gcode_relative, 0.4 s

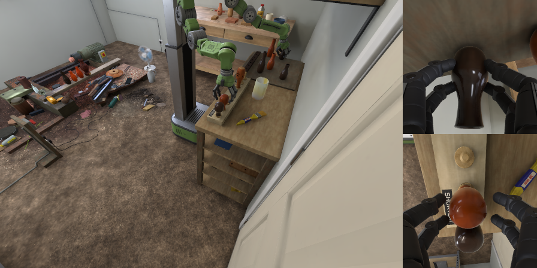R 458 -424 924, 7 0 -100, 100 1 7, 64, tips 18 -40 146, 18 40 146, -18 40 146, -18 -40 147. L 627 538 860, 20 45 -87, -92 40 0, 35, tips 19 25 145, 18 -26 146, -18 -24 145, -18 25 146. Base. Camera 721 -1198 1514, -31 59 -75, 88 48 1

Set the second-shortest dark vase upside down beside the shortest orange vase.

T1 G91 G1 X0.6 Y0.6 Z17.1 A0.2 B0.0 C0.0 S63.4
T1 M100 (thumb) 0.2 1.2 0.0
T1 M100 (index) 0.0 -1.0 0.0
T2 G91 G1 X0.0 Y-1.1 Z15.7 A-0.6 B-0.2 C-0.2 S20.1
T2 M100 (thumb) -0.6 4.9 2.5
T2 M100 (index) 0.0 -4.2 3.1
T2 M100 (middle) 0.0 -6.0 4.0
T2 M100 (ring) 0.0 4.8 3.4
